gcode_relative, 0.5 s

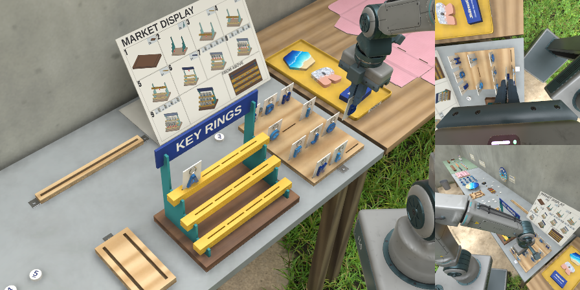R 156 -351 1005, 6 -6 -100, -64 77 -9, 3. Base. Camera 516 672 1895, -2 -70 -71, -100 3 0

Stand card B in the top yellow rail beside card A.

G91 G1 X100.7 Y51.6 Z28.7 A-0.5 B-2.6 C-0.2 S0.2
